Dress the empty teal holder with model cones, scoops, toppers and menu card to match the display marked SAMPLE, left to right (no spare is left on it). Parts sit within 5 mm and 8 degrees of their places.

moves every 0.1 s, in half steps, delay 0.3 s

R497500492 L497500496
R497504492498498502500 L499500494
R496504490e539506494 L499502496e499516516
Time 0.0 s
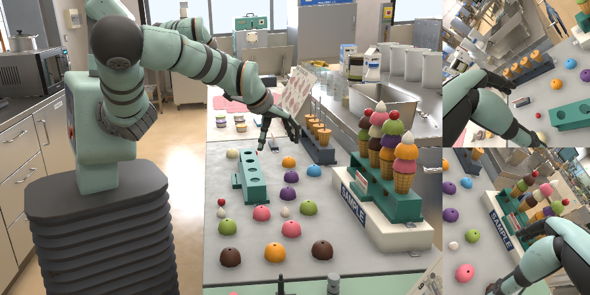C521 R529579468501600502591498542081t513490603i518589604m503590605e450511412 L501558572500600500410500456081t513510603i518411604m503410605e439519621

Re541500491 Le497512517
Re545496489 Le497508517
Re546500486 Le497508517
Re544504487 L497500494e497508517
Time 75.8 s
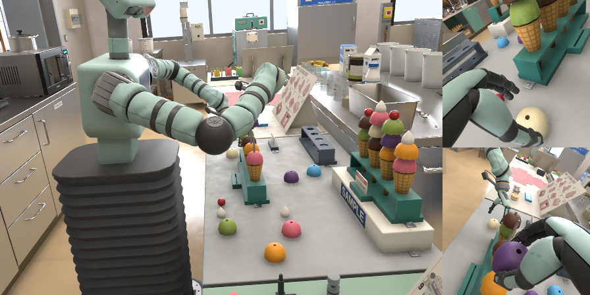C521 R518589544464592512525498597044t513511604i518566605m503569605e489570459 L504632616481593467413500549064t513499605i518422606m503423605e440563685

R498518500
hold
R498498498
hold
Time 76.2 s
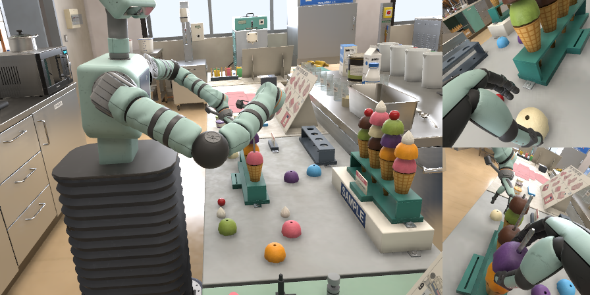C521 R518602544464592512525498597044t513511604i518566605m503569605e486578459 L504632616481593467413500549064t513499605i518422606m503423605e440563685

Rt501511499i499494499m500495499 L498500498t500499500i500502500m500503500
R498498498500504498500t500504500i500498500m500498500 L498522498t500497500i500504500m500505500
R498498498500506500500t500499500i500501500m500501500 L500542498
R498498498500504500500t500499500i500501500m500502500 L500546498t500497500i500504500m500505500
Rt500498500i500502500m500502500 L498540498t500497500i500504500m500505500
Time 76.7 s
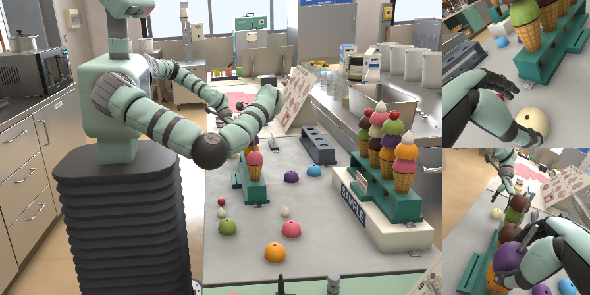C521 R518602544464592512525498597044t513511604i518566605m503569605e486579460 L504632616481593467413500549063t513499605i518423606m503423605e440563685

Rt500498500i500502500m500503500 L498522498t500497500i500504500m500505500
Rt500494500i500507500m500505500 Lt500497500i500504500m500505500
Rt500493500i500509500m500507500 Lt500497500i500504500m500505500
R498490498m500505500 Lt500501500i500504500m500501500
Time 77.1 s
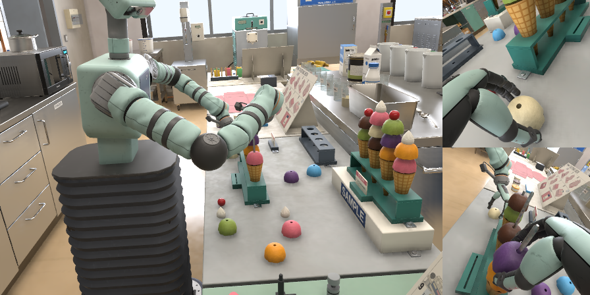C521 R518603544464593512528498596048t513509604i518568605m503571605e485579459 L504642616481593467413500549054t513495605i518428606m503430606e440570683

R498454498 Li500505500
R498414498 Li500505500
R498394498500498500500t499499500m501500500 Lt500498500i500501500m500502500
R499390494 Lt500492500i500503499m500503499
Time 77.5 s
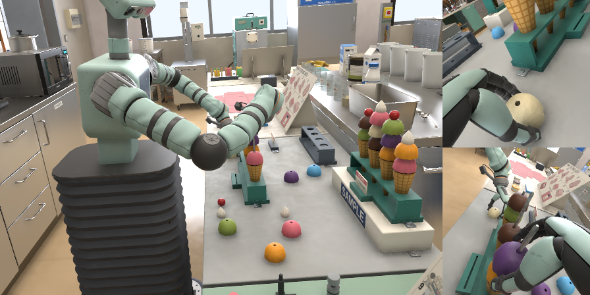C521 R518602544464593512528498596062t513502604i518577605m503577605e486579459 L504643616481593467413500549049t513494605i518433606m503433606e440571683

R503408471499504496500 Lt501486499i500506499m501505499
R509436444497510492500 Lt501485499i500508499
R514488423496514490500e468494452 Lt501485499i500509499m500506499
R518534412496516488500e453524445 L497490496i499510499
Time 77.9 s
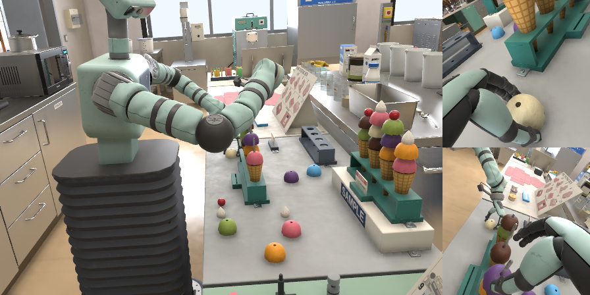C521 R518581543465593512527498596064t513501604i518578605m504578605e490565458 L504643616481593467413500549048t513495605i518435606m503434606e440571683

R520558408494518489500e447532446 L498458498
R520564410492518489500 L498422498
R518562412492516487500 L498400500
R519562414492516487500 L498396498
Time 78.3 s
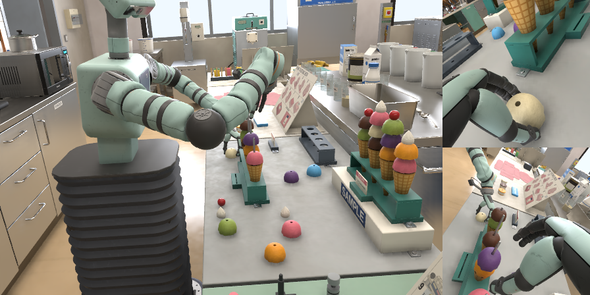C521 R522578528473595513537498593065t512501604i518578605m504578605e484562447 L504643616481593467413500549046t513493605i518435605m503435605e440570683

R519564414492518489500 L501394492
R519564414492518489500 L504396485
R518562412490516489500 L510400474
R518564412490516489500 L514404459
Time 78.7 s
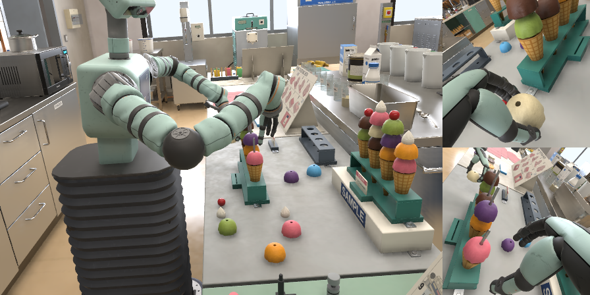C521 R527592509483598511548498587065t512501604i518578605m504578605e471569437 L504623616482593468413500549046t513493605i517435606m503435605e439556686

R521564414490518489500 L520414446
R521564416490518489500e467530495 L524422437
R518570422491516491500e472536501 L527432427
R515574433491514491500 L530440420
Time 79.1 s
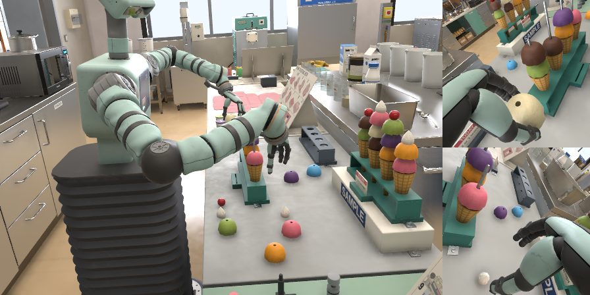C521 R532607489492599507559499581065t512501604i518578605m504578605e461573431 L506602610482593468413500549046t513493605i517435606m503435605e441546685

R509572456 L531442418
R503562481495504497500 L531444418
R499536496498502498500 L531446418
L528450421
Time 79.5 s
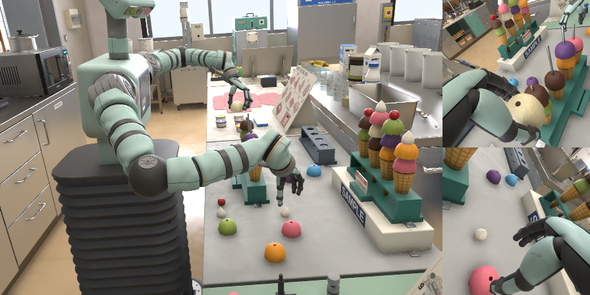C521 R537623472499600501569499573065t512501604i518578605m504578605e454580431 L513587595481593468413499549046t513493605i517435606m503435605e456549680

L522476436t499485499i500509498
L515504457
R498496502 L507508479
L499502496
